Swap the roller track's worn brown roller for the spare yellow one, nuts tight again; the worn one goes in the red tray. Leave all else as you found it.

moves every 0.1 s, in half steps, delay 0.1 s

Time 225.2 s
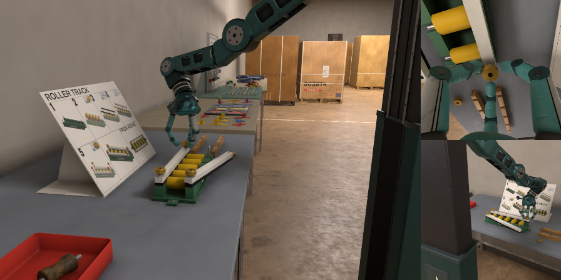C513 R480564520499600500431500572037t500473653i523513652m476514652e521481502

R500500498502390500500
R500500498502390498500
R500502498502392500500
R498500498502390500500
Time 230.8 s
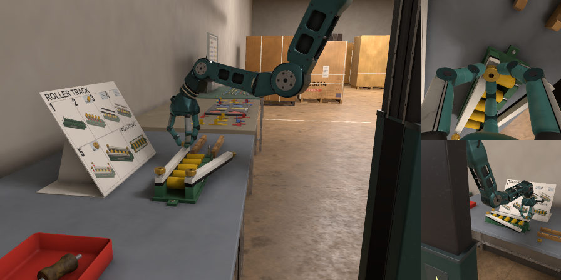C513 R480565520500600500597500475021t500481652i517510651m483510652e555512483

Ri491493495
R502498500500498500500t500504499i495496498m505497498
R502498500500494500500t500501500i499500500m501500500
R502498500500488500500t500499500i501500500m499500500
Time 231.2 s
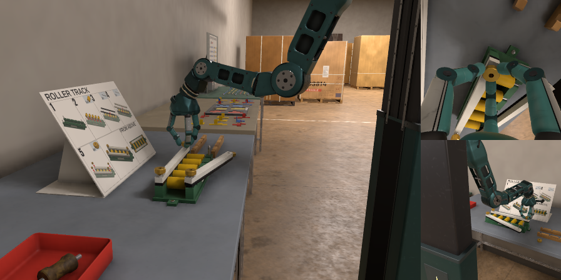C513 R480564520500600500597500476023t500481652i517510652m483510652e555512483

R500500500500480500500t500499499i501501499
R502500500500458498500t500498499i501501499m499501499
R502500500498426498500t500498500i502501500m498501500
R500502500498400500500t500495500i504502500m496502500
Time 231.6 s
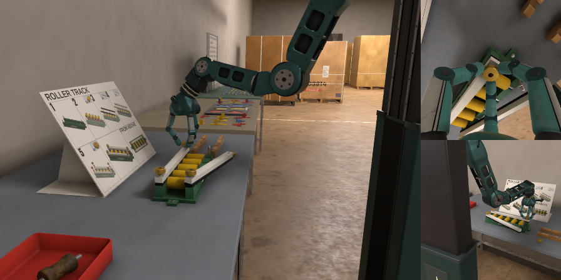C513 R480564520500600501600500501026t500478652i519511651m481511652e554511484

R498500502500392500500t500495501i504502501m496502501
R500500502500390500500i503502501
R500500500498390500500
R500500500498390500500m499501500
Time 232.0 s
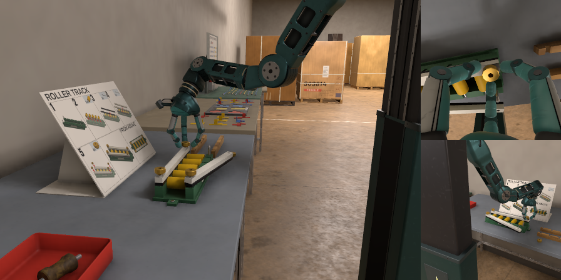C513 R480565520500600501570499572036t500473653i523513652m477513652e547506492

R498498500500390500500
R498498500500390500500
R498498500500390500500
R500498500500390500500
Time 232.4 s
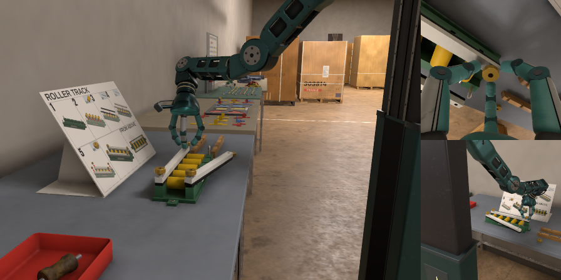C513 R480565520499600501495499600037t500473653i523513652m477513652e535496500

R500500498502390500500
R500500498502392498500
R498498498502390498500
R498498498502390500500
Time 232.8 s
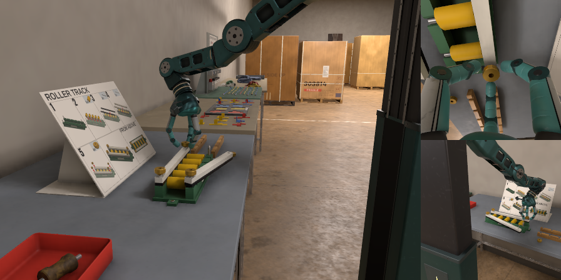C513 R480565520499600501424499565037t500473653i523513652m477514652e522483502

R500500498502390500500
R500500498502390498500
R500500498502390498500
R500502500502392498500
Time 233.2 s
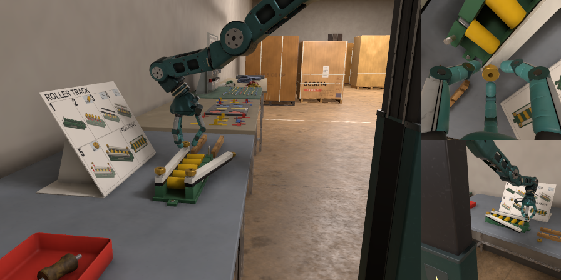C513 R480564520499600500401499489037t500473653i523513652m477514652e520485494

R500502500502390498500
R500500498500390500500
R500500498500390500500
R502500500502390500500
